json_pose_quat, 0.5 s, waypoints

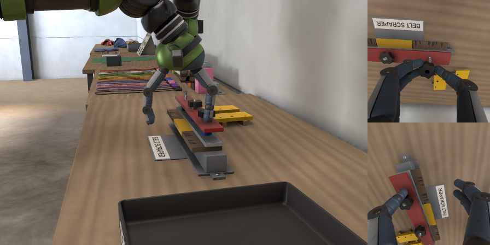R 427 -167 105, 0 0 -100, -99 13 0, 93, tips 0 -53 146, 12 58 147, -12 58 147. L 480 70 148, 0 0 -100, 3 100 0, 22, tips 0 19 144, 12 -19 145, -12 -22 146. Base. Camera 309 -891 280, 16 95 -25, 99 -17 -1
{"right": {"position": [0.427, -0.167, 0.105], "rotation": [0.002, 0.659, -0.752, 0.001], "gripper": 0.093, "thumb": [0.000, -0.053, 0.146], "index": [0.012, 0.058, 0.147], "middle": [-0.012, 0.058, 0.147]}, "left": {"position": [0.480, 0.070, 0.148], "rotation": [0.000, 0.016, 1.000, 0.000], "gripper": 0.022, "thumb": [0.000, 0.019, 0.144], "index": [0.012, -0.019, 0.145], "middle": [-0.012, -0.022, 0.146]}, "base": [0.000, 0.000, 0.000]}

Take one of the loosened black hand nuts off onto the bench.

{"right": {"position": [0.420, -0.125, 0.107], "rotation": [0.000, 0.659, -0.752, 0.001], "gripper": 0.103, "thumb": [0.000, -0.063, 0.145]}, "left": {"position": [0.430, 0.114, 0.151], "rotation": [-0.001, 0.206, 0.979, 0.001], "gripper": 0.008, "thumb": [0.000, 0.007, 0.139], "index": [0.012, -0.008, 0.142], "middle": [-0.012, -0.007, 0.141]}, "base": [0.000, 0.001, 0.002]}
